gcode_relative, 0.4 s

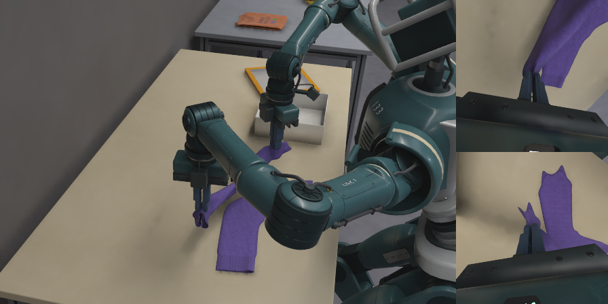R 351 48 114, 0 0 -100, -78 62 0, 3. L 401 347 112, 1 0 -100, -95 -31 -1, 4. Base. Camera -9 1118 818, 35 -76 -55, -90 -43 3

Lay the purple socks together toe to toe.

T1 G91 G1 X-13.2 Y-1.1 Z-0.5 A0.1 B0.2 C1.0 S0.0
T2 G91 G1 X-20.0 Y0.4 Z-0.7 A0.0 B0.1 C1.0 S5.8
